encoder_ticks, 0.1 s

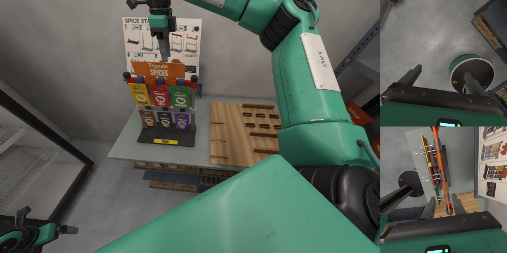R joints 116 31 -92 80 110 -105 -8, 631 -173 1304, 0 -1 -100, 85 -52 0, 40. L joints 58 86 -99 124 63 -59 46, 343 439 822, 0 0 -100, 0 -100 0, 110. Torso joints 701. Base. Head -26 49. Camera 126 -31 1489, 59 -29 -75, -43 -90 0
3366,2403,1000,2959,3299,856,1962,40,2712,3025,924,3454,2762,1380,2568,110,701,0,0,2048,1757,2602

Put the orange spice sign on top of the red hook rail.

3401,2482,980,3041,3326,853,1965,40,2712,3025,924,3454,2763,1379,2567,110,700,0,0,2048,1758,2603
